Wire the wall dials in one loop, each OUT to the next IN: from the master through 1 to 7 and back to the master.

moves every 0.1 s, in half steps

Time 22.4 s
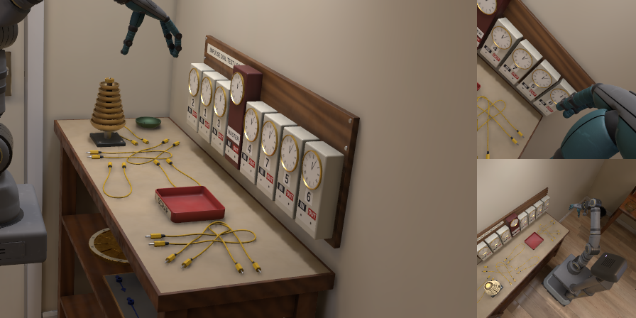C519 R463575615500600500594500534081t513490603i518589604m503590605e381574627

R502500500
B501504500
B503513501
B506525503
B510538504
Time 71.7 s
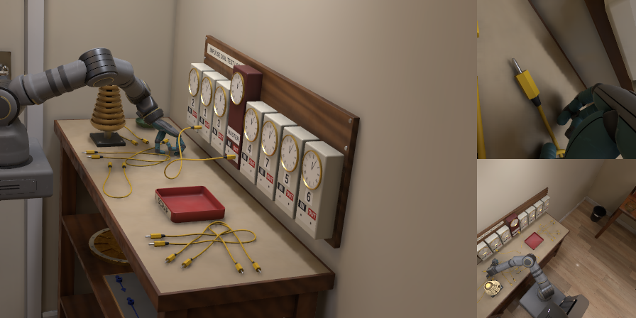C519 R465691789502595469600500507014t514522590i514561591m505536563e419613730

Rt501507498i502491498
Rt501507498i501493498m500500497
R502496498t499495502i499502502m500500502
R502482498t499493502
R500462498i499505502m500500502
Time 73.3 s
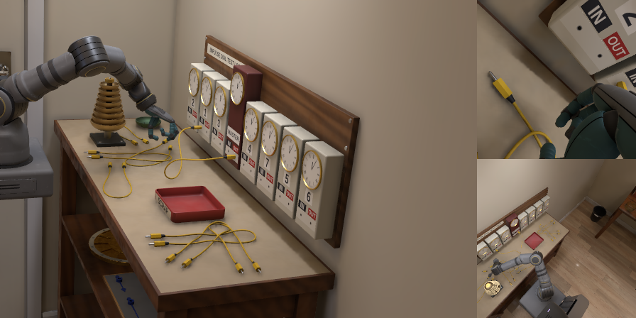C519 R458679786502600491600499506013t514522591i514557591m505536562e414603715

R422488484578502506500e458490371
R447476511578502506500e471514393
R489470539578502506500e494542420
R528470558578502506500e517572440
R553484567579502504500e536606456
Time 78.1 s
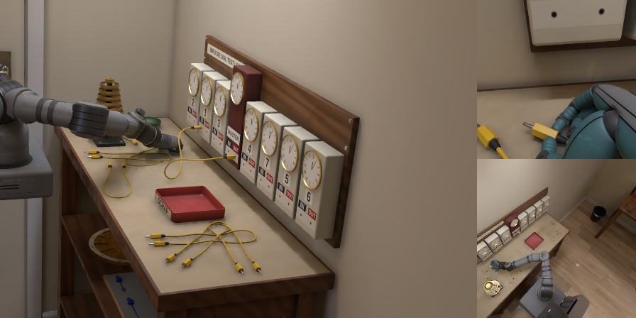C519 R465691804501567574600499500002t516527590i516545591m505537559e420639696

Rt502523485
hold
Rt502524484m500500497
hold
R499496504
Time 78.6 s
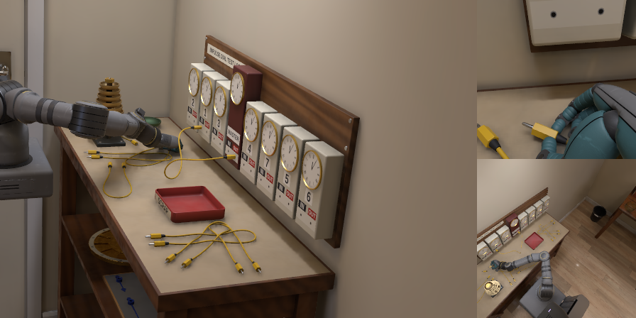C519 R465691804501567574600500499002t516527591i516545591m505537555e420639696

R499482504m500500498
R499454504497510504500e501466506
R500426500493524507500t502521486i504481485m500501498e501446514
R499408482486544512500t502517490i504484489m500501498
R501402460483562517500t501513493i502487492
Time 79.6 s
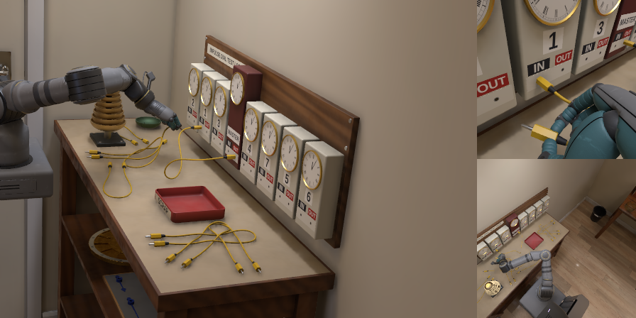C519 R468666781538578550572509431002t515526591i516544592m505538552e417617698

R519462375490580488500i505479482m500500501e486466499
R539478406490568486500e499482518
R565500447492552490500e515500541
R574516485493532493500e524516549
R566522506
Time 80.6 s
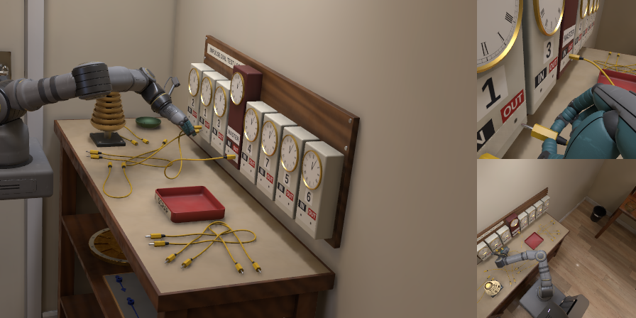C519 R483665767560576524538500408002t515526591i516544592m505538552e419616706

R502500498t502512493i502489493
R509504497
R515510495
R517510497
R514506499
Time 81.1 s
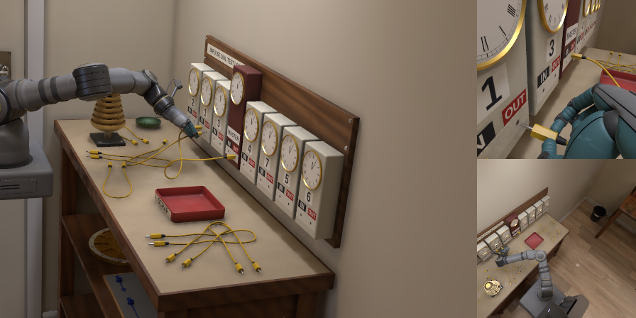C519 R486667766560577524538500408003t515526591i516544592m505538552e420617706

R510500502
R508498503
R507494505500502502500
R505490507499502504500
R503490505499504504500
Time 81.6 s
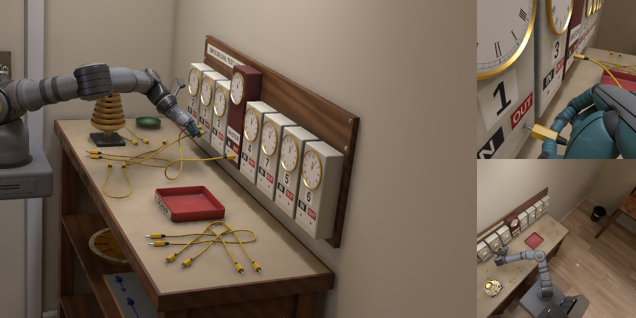C519 R487666767559577524537500407003t515526591i516544592m505538552e420617708

Rt503515492i502487491m500500501
R502496502t503517491i503485490
Rt504520489i504483488
Rt504522487i504482486
Rt504524485i505480484
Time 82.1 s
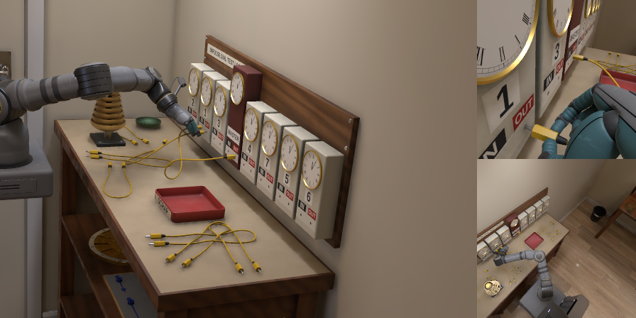C519 R487666767558578523536500407002t515526591i516544592m505538553e420617709

R504498501t504525484i505479483
R508498501
R511498504
R513500506
R513500506
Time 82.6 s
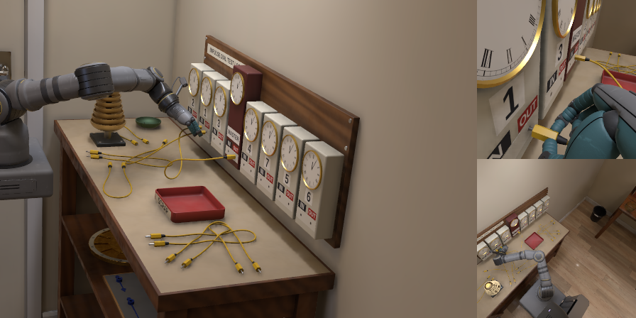C519 R488666768558578523536500407002t514527591i516544592m505538553e421617709

R513500506
R515500509
R515500509
R514500511500498500500
R515502509
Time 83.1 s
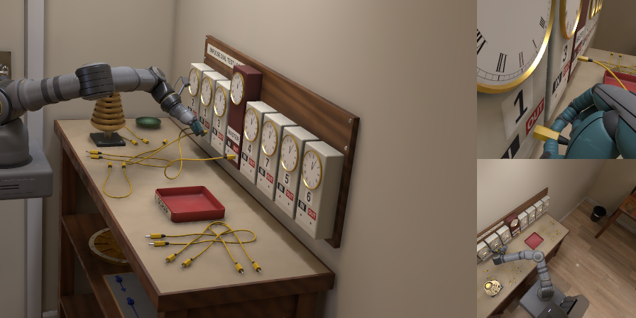C519 R490666769559578523536500407002t513527591i516545592m505538553e421618711

R513500508
hold
Rt507523484i506479481
Rt505523484
hold
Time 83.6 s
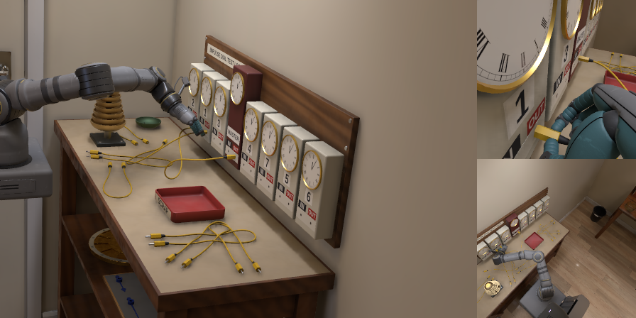C519 R490665769558578523537500407002t513527590i516545592m505538553e421618711

hold
R504500501t502513493i503487492
R498500498t500499500i500499500
R496500497i500501500
Rt500498500i500501500
Rt500498500i500501500
Rt500497500i500502500
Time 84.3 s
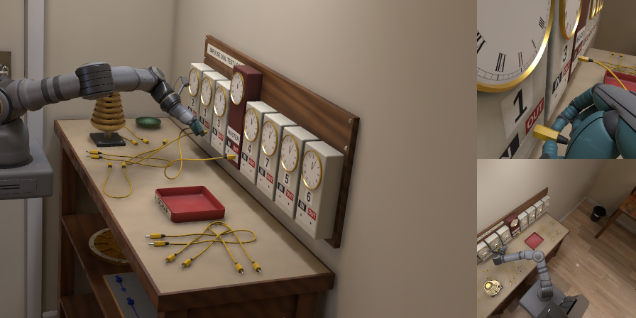C519 R489665769559578523537500407005t514525591i515547592m505538553e421617710

Rt500492500i499510499m500499503
Rt500494500i499511499m500498506
Rt500498499i499507499m500498506
Rm500500506
R496492499t500499500m500501505
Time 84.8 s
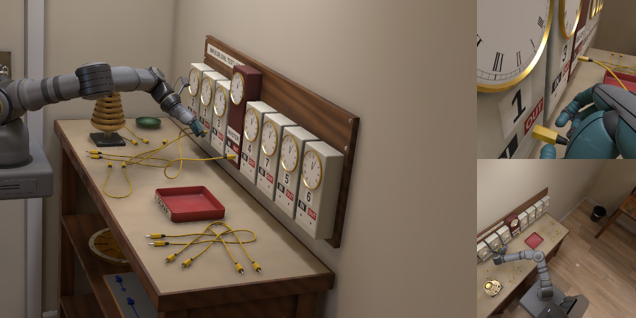C519 R489666768558578523537500407013t514521590i514557591m505536559e421617710

R485472495500498500500t500501500i500497500m500501502
R465452492499490496500t501504499i501495498m500500499e482474466
R432442496496464489500t501500500i500501500m500499500e465462433
R406456512491440482500t500500501m500500501
R392492546491422482500
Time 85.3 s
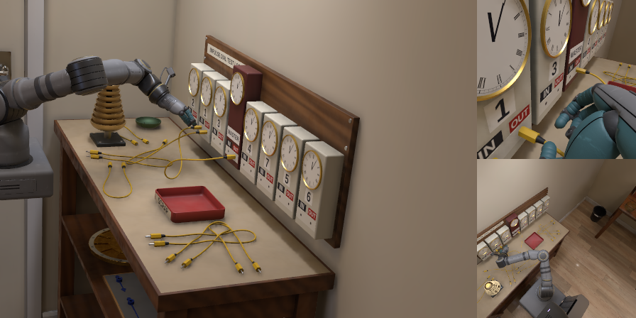C519 R480657769558575532552496415012t514522590i515556591m505536561e416612701

R392530580492414488500e478494453
R394554603496412499500e495514473
R399564610496410509500e505524485
R402572606492410521500e511526496
R414580594489418525500e517530505
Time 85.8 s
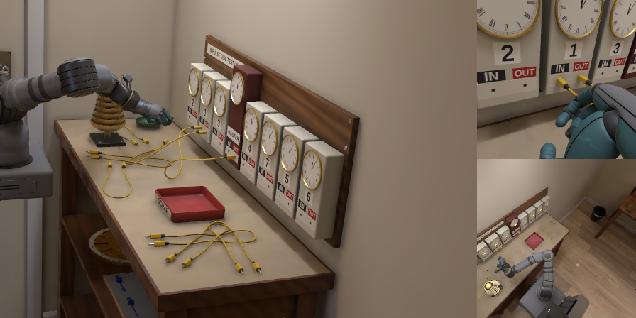C519 R458665787534576556590491457013t514522591i514557591m505537562e414613695

R442590563491442519500e522538512
R472588533496468511500e522542512
R492562511
hold
hold
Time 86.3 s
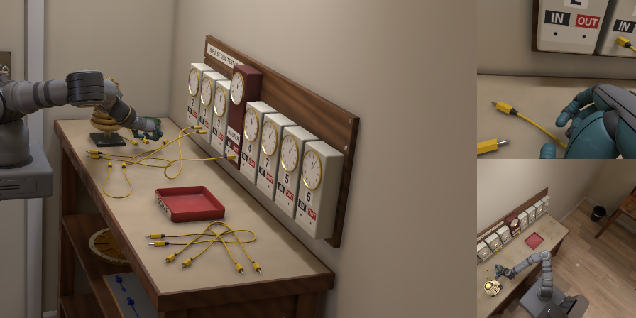C519 R448682797507581559599500489013t514522591i514557591m505537562e417619697

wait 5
R502498500
hold
hold
hold
R518508513t500504500i500497501
R536518525t500503499i500498500
R547528535t501508497i501494498m500500498
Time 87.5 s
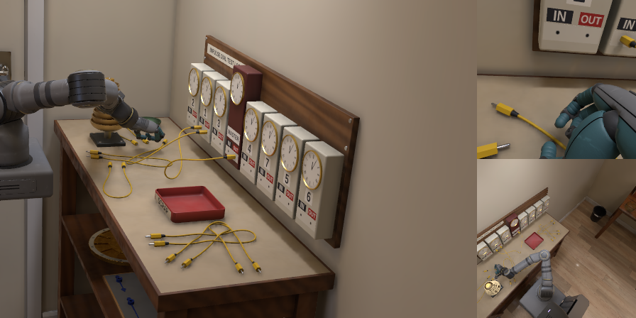C519 R450683799507581559599500489010t514524591i514556592m505537562e419620699

R545532533t500500499i500499499m499500500e520530536
R530534524t501504498i501494498m500500499e517532530
R516534511t500497501i500500501m500500501e511528516
R506530503t500501500i500498500e507520507
R502526500t501506498i501493498m500500498e505516505
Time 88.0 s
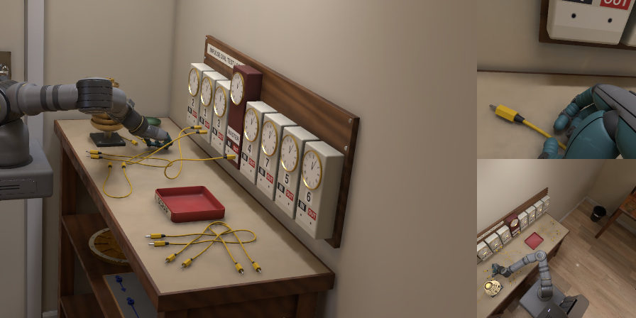C519 R456691804506581559599500489006t515526589i515552591m505537562e422626704

R502516500t500499501i500501501m500500501e503510505
R500508500498500500500e502504500
Ri499506503
Rt499499502i499500502
Rt499502502i500498502
Ri500497502
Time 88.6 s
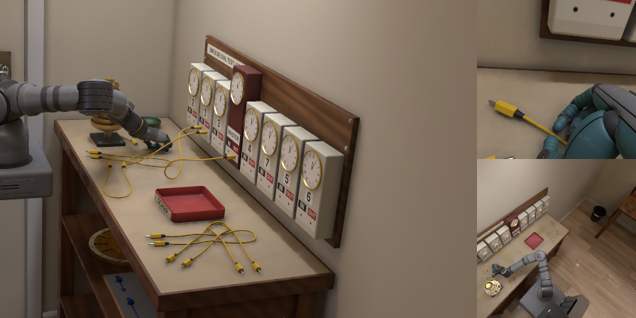C519 R457692804507581558599500489001t516529590i516549591m505537562e422627705

Rt499504501i500496501
R500508500i500496501
Rt499504500i500496500
Ri501496500
Rt499503500i501496500
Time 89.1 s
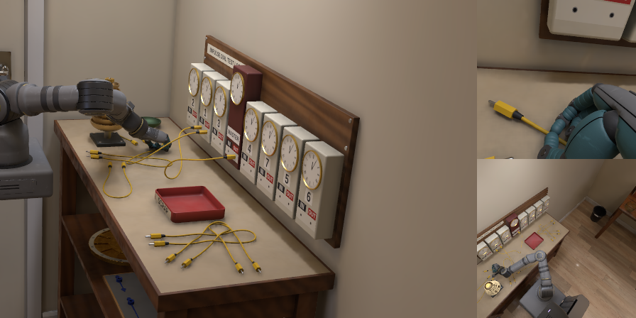C519 R457692804507581558599500489000t516532590i516545591m505537562e422627705

Rt498503500
Rt499502499i500498499
Rt500508495i501492495m500500498
Rt500514491i502487491m500500497
Rt501515491i503486491
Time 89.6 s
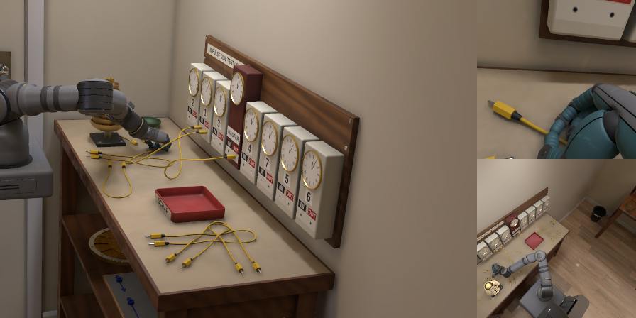C519 R457692804507581558599500489000t516533590i516544591m505537560e422627705

Rm500500497
Rm500500497
hold
Rm500500497
hold
Rm500500497
R500500498
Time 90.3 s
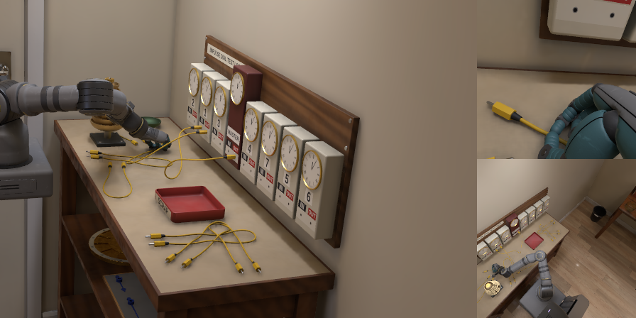C519 R457692804507581558599499489000t516533590i516544591m506537555e422627705

R503492492500498502500m500500498
R510488479500482500500m500501498
R519486465500464500500i503486490
R523492453500450500500t500512493i502489493
R525496450500448500500t500508496i502493496
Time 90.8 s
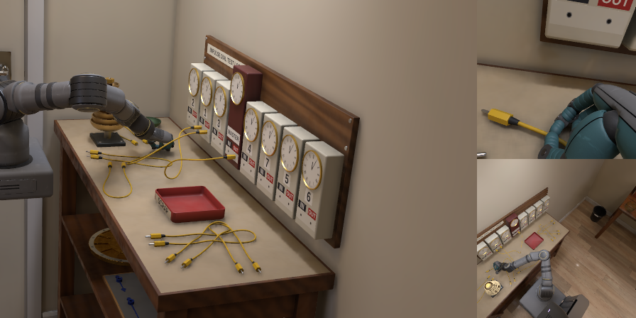C519 R459690798495581558600500510000t516533591i516544592m506538553e419622698

R522502459502460500500e477470469
R516506470
R509508485502490500500
hold
hold
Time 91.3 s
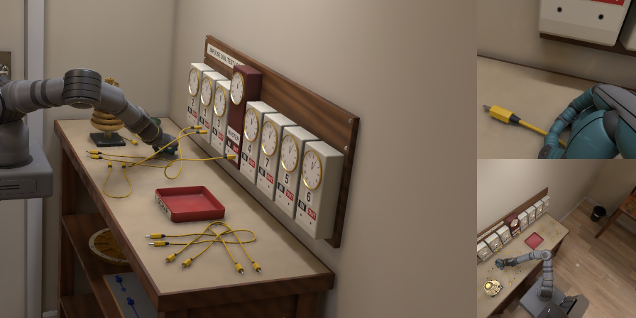C519 R461691793486581557597500524000t516532591i516544592m506538553e416619694

R500500498
hold
hold
Rt499506496i501495496m500500501
Rt499499498i500503498m500499504
Rt499491500i499511499m500499508
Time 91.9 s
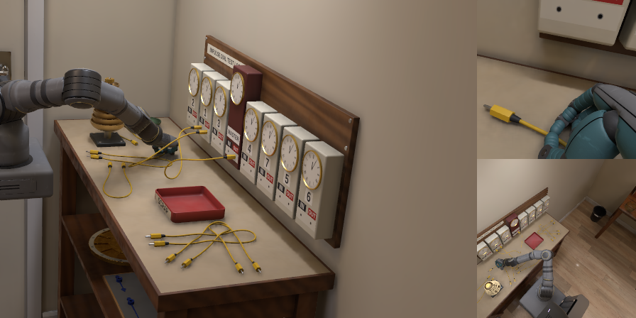C519 R461691793486581557597500524000t516532590i516544591m506537554e416619694

Rt498489500i498513500m500499505
Rt499490501i499511501
Rm500500504
Rt500498500
hold
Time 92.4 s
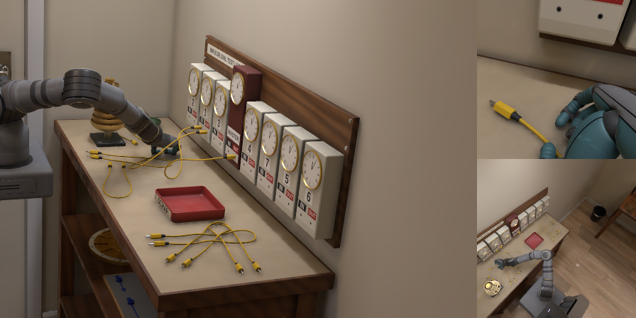C519 R461691793486581557597500524013t514522591i515558591m506536562e416619694

hold
R489482492
R477466484
R462446475
R456440472e454438475
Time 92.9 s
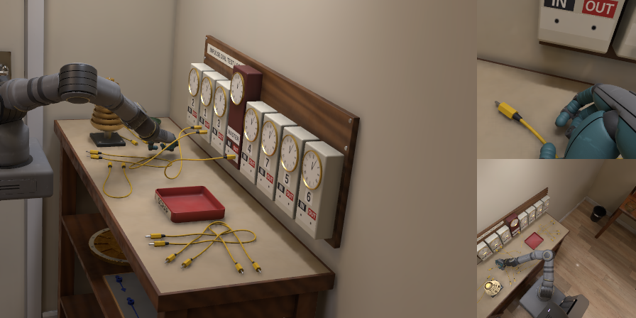C519 R458686791486581557597500524013t514521590i515558591m506537563e413614692

R467454478e462452483
R482476489e479474492
Re494492499
hold
hold
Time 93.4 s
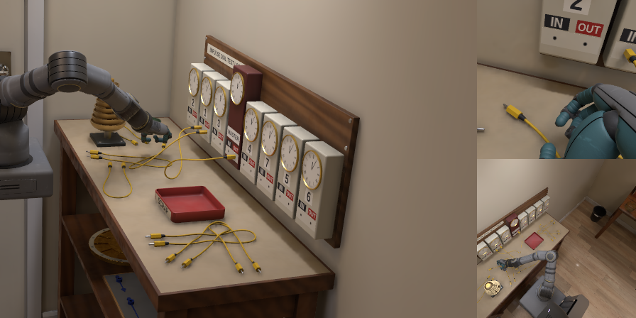C519 R454681788486581557597500524013t514521590i515558591m506537563e408608689

hold
hold
R486456512504506503500
R467412525508512503500e465450504
R451372536512516502500e444430506
R445368543514518502500e444434508
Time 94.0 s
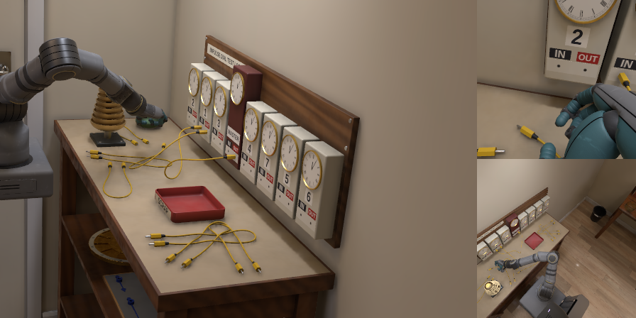C519 R449666793489578562599500517013t514521590i515558591m506537563e403601690

R458412551516518503500
R478476557516518503500
R509556550516518503500
R532610538516518501500e600618522
R536628527514516501500e592636517
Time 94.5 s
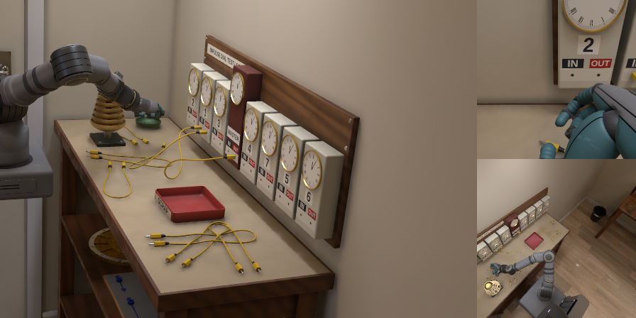C519 R448669803497570571600501504013t514521590i515558591m506537563e409605695

R531618518512514500500
R519578509
hold
hold
hold
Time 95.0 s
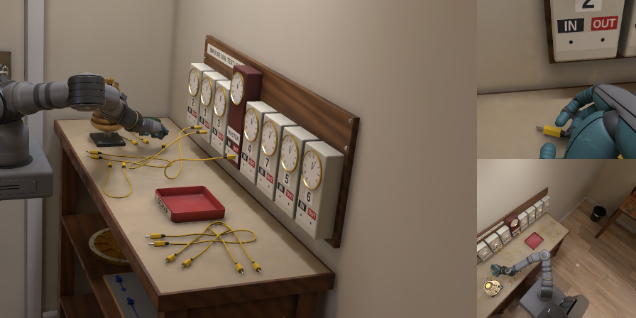C519 R451681805501567574600501499013t514521590i515558591m506537563e418622697

R502500500
hold
R506502503
R525514511500502500500
R545528520
R549540523
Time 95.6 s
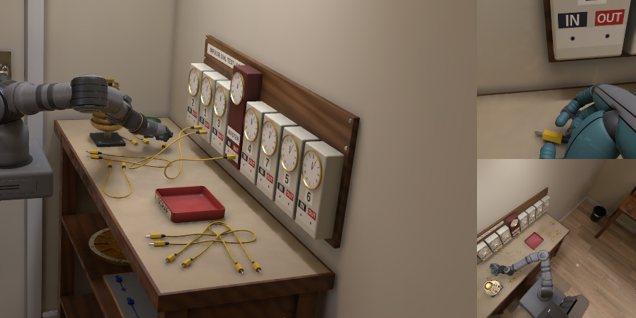C519 R454683807501567574600501498013t514521590i515558591m506537563e419623699

R540546517500502498500
R523542508
R509534504t500503500i500497500
R504522501t500505500i500495500
R500516500
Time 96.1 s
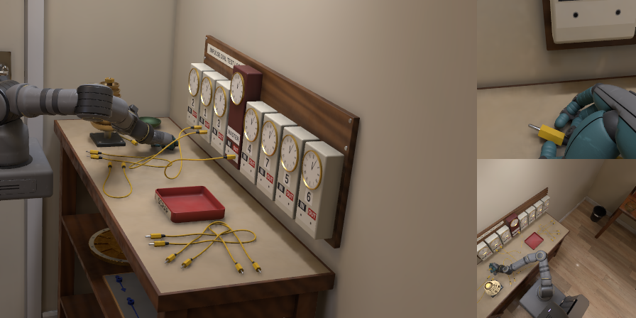C519 R460691809503567574600499497009t515524590i515555591m506537561e422629703

Ri500495500
Rt499497500i500495500
hold
Ri501496500
Ri501496500
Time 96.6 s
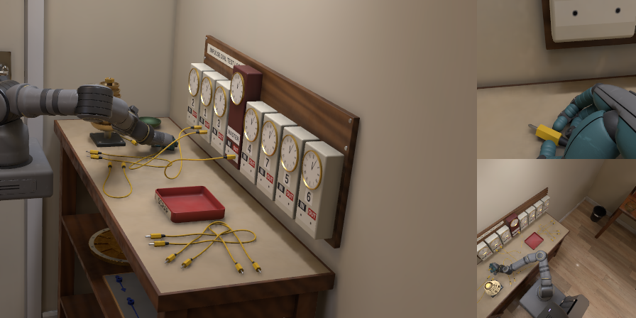C519 R460691809503567574600499497008t515523590i515550591m506536562e422630703

hold
Ri500496501
Ri499500501
Rt499507498i501493496m500500498
Rt501517493i503486490m500500497
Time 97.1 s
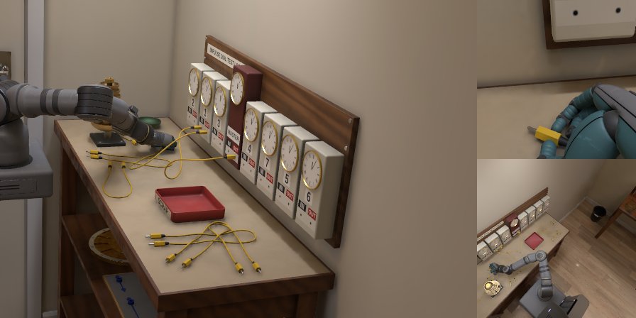C519 R460691809503567574600499497004t516524590i516546590m505537562e422630703

Rt502523488i505481485
R500508502502500502500i504483487m500500497
Rt502522487i505481486
Rm500500497
hold
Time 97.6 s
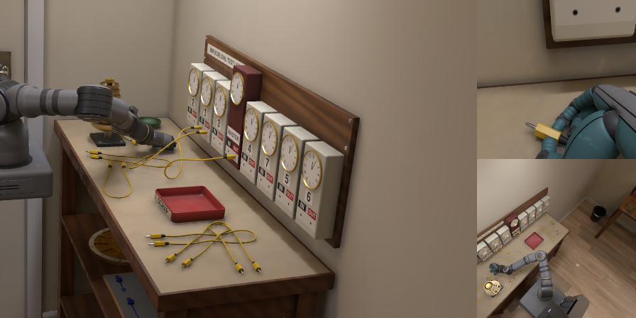C519 R460691809503567574600499497002t516527590i516545591m505538559e422630703

Rm500500497
hold
hold
Rm500500498
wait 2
Rt501521486m500500498
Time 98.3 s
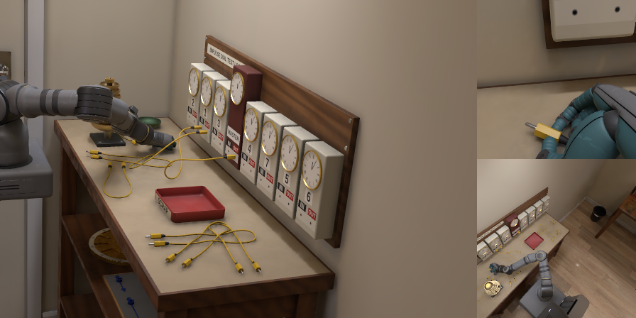C519 R460691809503567574600499497002t516527590i516545591m505538555e422630702

hold
R500498502e500500500
R500482502e498492500
R500454502499508504500e495468505
R500422500499522506500t502518488i504482486m500500499e490442510
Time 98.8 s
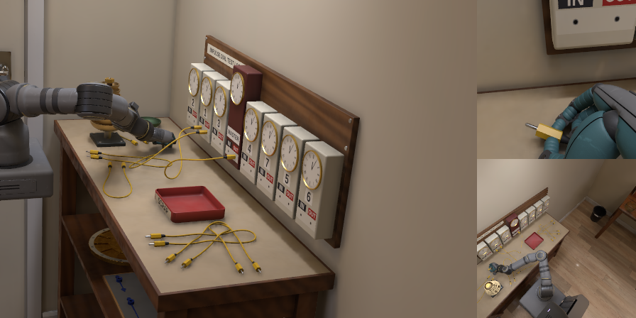C519 R460689809503567574600500496001t514528590i516545591m505538553e422628702

R498388498496540511500t502514492i503485490m500500498e485418526
R498362498495558515500t502509495i503489493e481408539
R494346497496570520500e476408553
R491340494498576520500t502512493i503486491e473418560
R482354476500576522500t502515491i503485489m500500501e470430552
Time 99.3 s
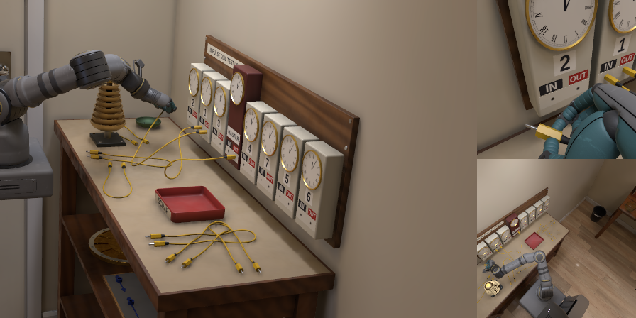C519 R461661808525570567589511456002t514527590i516545591m505538552e418610710

R472378454502576523500t503517490i504483488e471442537
R471452446506578521500t503519488i504481486e485468536
R482540454509578520500t504521487i505481484e508504548
R512594480507568516500e523534563
R544602504506552513500t504520487i505481485e528552570
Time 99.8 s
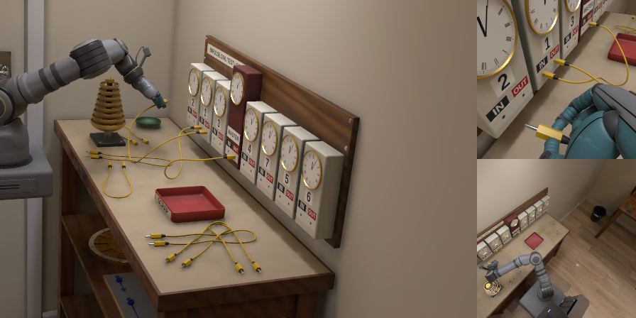C519 R458657799548573548546526415001t514528590i516545591m505538552e416606720

R562576519503532507500t504518489i504483487e523550563
R563548524t504517490i504484488
R546526516t504519488i505482486
Rt504520487i505481484
Ri505481485
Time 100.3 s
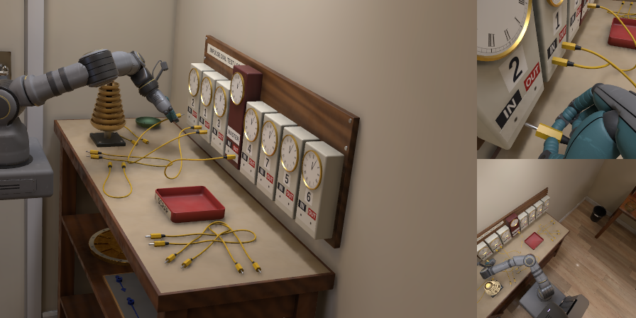C519 R468666803551574544537527411001t515528590i516545591m505538552e419613729

Rt503516490i504484488
Rt502512494i503488492m500501499
Rt502508496i502491495
R504502499
R510506500m500499500
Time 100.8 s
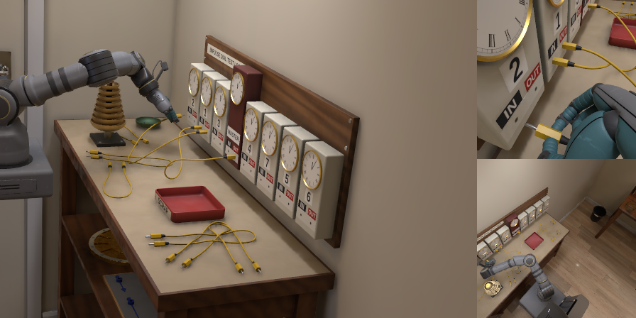C519 R469666803551574544537527411003t515527590i516545591m505539552e419613729

R514510501
R516512501
R514508501
R512504502
R510500502
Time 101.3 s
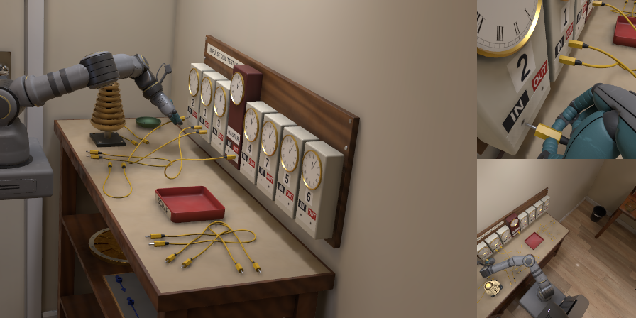C519 R472668804551574544537527411002t515527590i516545591m505538552e420615730

R509500504
R508494503500502502500
R508486503499504504500t502511494i502489493m500500501
R506486503499506506500t503513493i503487491
Rt502512494i502489493
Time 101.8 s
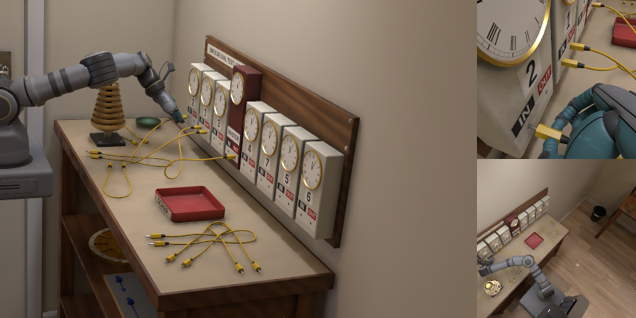C519 R473666804551575543535527410002t515527590i516545591m505538552e420615732

Rt502513493i502487491
Rt502516491i503485489
Rt503518490i504483488
Rt503521487i504481484
R504496501500498498500
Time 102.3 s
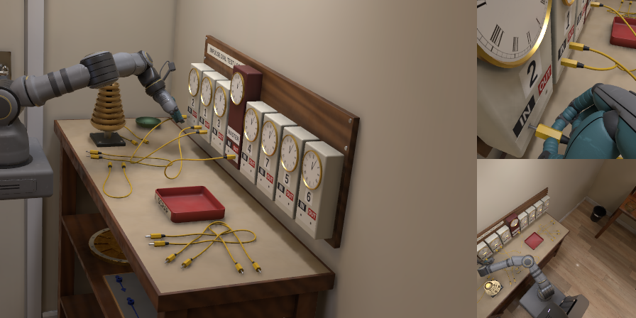C519 R473666804550575542534528410002t515527590i516545591m505538553e420615732

R508496501
R512496502t504521487
R513496504500498500500
R511498504
R513498506
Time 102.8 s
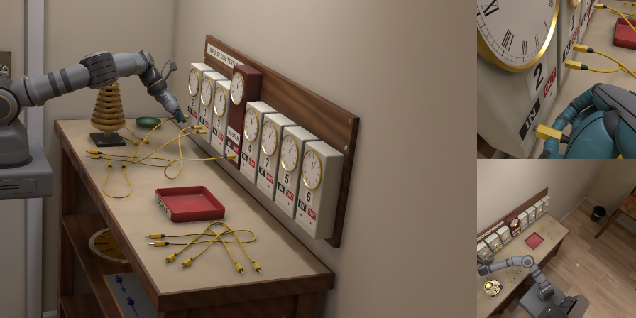C519 R474666805550575543535527410001t514528590i516545591m505538553e420616733

R513498506
R515498507
R515498507
R513498506
hold
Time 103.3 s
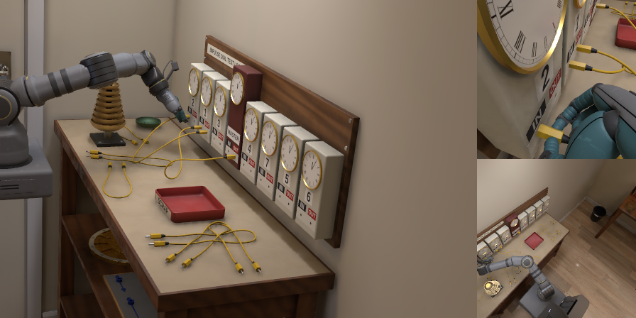C519 R475666805550575543535528411001t514528590i516546591m505538553e420616734

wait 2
R504498501t502514493i503485490
R498498498t501503498i501496498
R496498497t500499500i500501500
Rt500498500
Rt500498500i500501500
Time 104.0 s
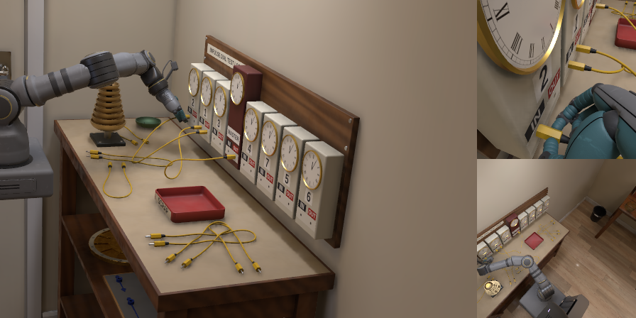C519 R475666805550575543535528411003t514527590i516547592m505538553e420616733

Rt500497500i500502500
Rt500494500i499509499m500499502
Ri498510499m500499506
Rt500498500i499507499m500498506
Rt500501500i499502500m500499506
